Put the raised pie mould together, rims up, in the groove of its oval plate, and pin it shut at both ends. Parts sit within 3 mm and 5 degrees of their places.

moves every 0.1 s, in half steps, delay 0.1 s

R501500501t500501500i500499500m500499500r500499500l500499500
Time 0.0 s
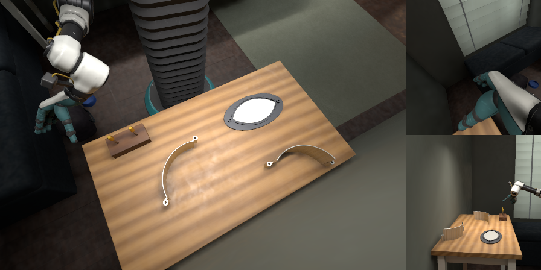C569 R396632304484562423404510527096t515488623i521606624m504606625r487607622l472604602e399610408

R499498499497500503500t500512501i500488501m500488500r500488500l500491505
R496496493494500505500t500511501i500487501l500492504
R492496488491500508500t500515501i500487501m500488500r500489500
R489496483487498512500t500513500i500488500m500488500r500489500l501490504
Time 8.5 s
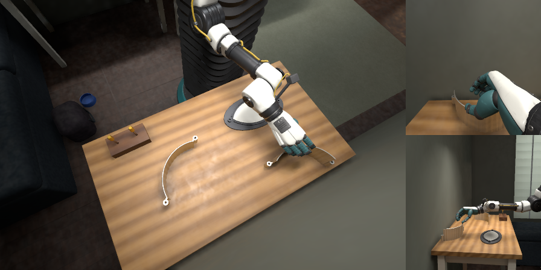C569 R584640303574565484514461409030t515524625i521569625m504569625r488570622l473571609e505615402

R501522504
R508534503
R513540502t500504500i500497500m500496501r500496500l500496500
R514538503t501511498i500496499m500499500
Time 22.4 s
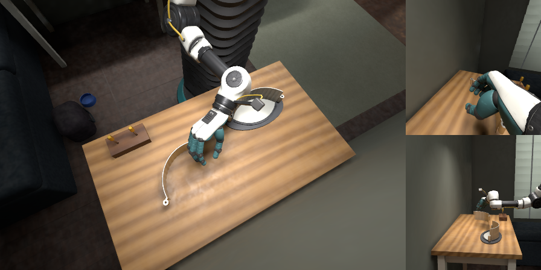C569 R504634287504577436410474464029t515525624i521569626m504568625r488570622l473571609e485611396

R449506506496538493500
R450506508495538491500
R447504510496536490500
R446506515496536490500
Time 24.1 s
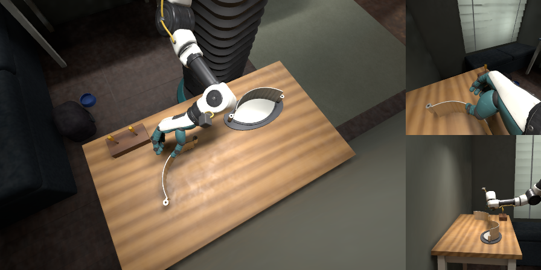C569 R475639293477574437404491526029t515525624i521569626m504568625r488570622l473571609e481607390

R500526492501498499500
R501538489
R499542487t500503500i500496500m500497500r500496500l500497500
R499542490t501508499i500495499m500498500
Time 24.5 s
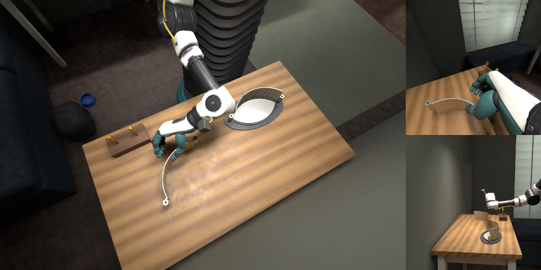C569 R475645291478575437403492525028t515525624i521569626m504568625r488570622l473571609e485607389

R499536490t500503500i500497500m500497500l500497500
R499530493t501510497i499494498m500497499
R499520496t500498500i500501500m499500500
R500510500t500497501i500501500m499500500
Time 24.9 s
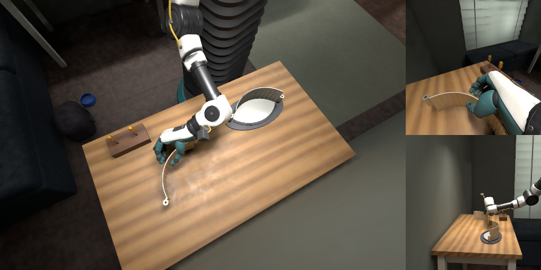C569 R475652288478575437403492525016t515533623i521563624m504565625r488566622l473568609e488607387

R501504501m500501501
hold
Rt500504500i500497500m500495500r500495500l500495500
Rt500505500
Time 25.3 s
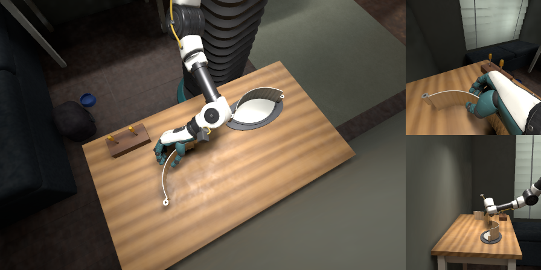C569 R475653288478574437403492525021t515529624i521565625m504565625r488565622l472567609e489607387

Rt500505500i500496500m500495500r500495500l500495500
Rt500504500i500496500m500495500r500494500l500495500
Rt500504500i500496500m500495500r500495500l500495500
Rt500504500i500496500m500495500r500494500l500494500
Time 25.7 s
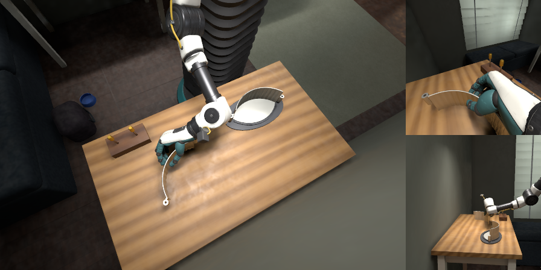C569 R475653288478575437403492525009t515535624i521560625m504558625r488557622l472560609e489607387

Rt500504500i500496500m500495500r500494500l500494500
Rt500504500i500496500m500495500r500495500l500495500
Rt500504500i500496500m500495500
Rt500504500i500501500m500500499
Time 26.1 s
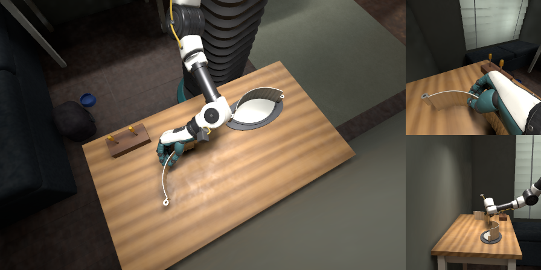C569 R475653288478574437403492525000t515539625i521555625m504552626r488551622l472553609e489607387

Rt500508497i500497498m500498498r500497500l500497500
Rt503524489i499488495m501493496
Rt505536478i498479490m501488494
Rt506538476i498478489m501487493r501494497
R501498501t505537477i498478489m501487493
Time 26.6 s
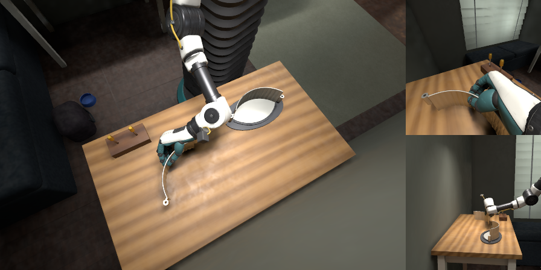C569 R475653288478575437403492525000t516542623i523555625m504553625r487549622l472551609e489607387

R501490501
R501482501
R500468500i499477488
R500460503
